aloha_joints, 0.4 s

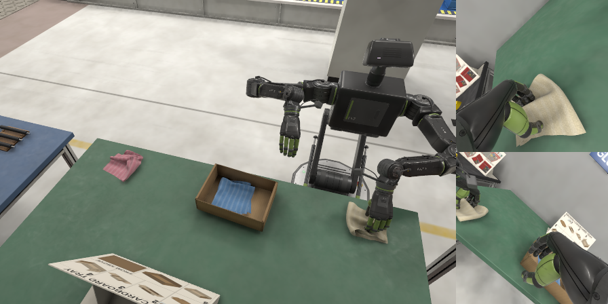R joints 102 76 -71 122 77 -73 39, 462 -289 166, 25 5 -97, 95 17 26, 40, tips 15 19 125, 21 74 126, 4 74 126, -12 75 121, -27 77 109. L joints 90 21 -84 83 56 -79 65, 602 49 16, 0 0 -100, -100 -2 0, 47, tips 15 -15 124, 21 -78 125, 4 -77 125, -12 -72 122, -28 -74 109. Torso joints 240. Base. Camera 1294 -276 1014, -64 -22 -73, -31 95 -2
[1.576, 0.360, -1.470, 1.452, 0.983, -1.383, 1.137, 0.49, 0.015, -0.015, 0.124, 0.021, -0.078, 0.125, 0.004, -0.077, 0.125, -0.012, -0.072, 0.122, -0.028, -0.074, 0.109, 1.775, 1.323, -1.239, 2.127, 1.346, -1.270, 0.677, 0.41, 0.015, 0.019, 0.125, 0.021, 0.074, 0.126, 0.004, 0.074, 0.126, -0.012, 0.075, 0.121, -0.027, 0.077, 0.109, 0.240, 0.000, 0.000, 0.000]

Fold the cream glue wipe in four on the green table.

[1.572, 0.361, -1.473, 1.453, 0.980, -1.381, 1.139, 0.80, 0.015, 0.000, 0.124, 0.021, -0.094, 0.125, 0.004, -0.094, 0.125, -0.012, -0.092, 0.122, -0.027, -0.091, 0.108, 1.775, 1.323, -1.239, 2.126, 1.346, -1.270, 0.677, 0.42, 0.015, 0.020, 0.125, 0.021, 0.074, 0.126, 0.004, 0.074, 0.126, -0.012, 0.075, 0.121, -0.027, 0.076, 0.109, 0.240, 0.000, 0.000, 0.000]
